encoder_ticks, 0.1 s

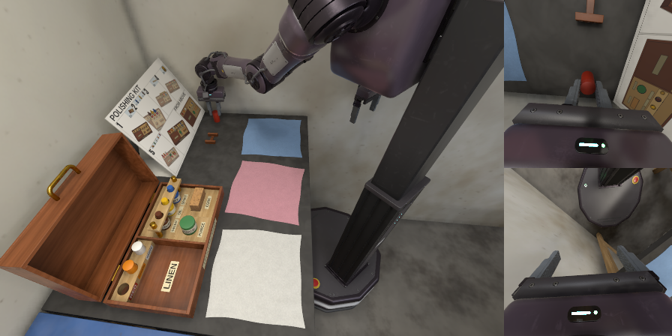R joints -61 23 -16 142 15 -78 13, 153 -190 933, 0 0 -100, 0 100 0, 110. L joints 41 -8 8 38 34 -73 -77, 626 203 869, 3 -4 -100, 70 72 0, 27. Torso joints 886. Base. Camera -237 602 1508, 56 -37 -74, -60 -80 -5
1359,2312,1866,3660,2218,1159,2198,110,2516,1955,2135,2476,2431,1213,1168,27,886,0,0,2048

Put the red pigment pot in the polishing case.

1359,2312,1866,3660,2218,1159,2198,110,2513,1955,2133,2480,2433,1211,1166,1,886,0,0,2048
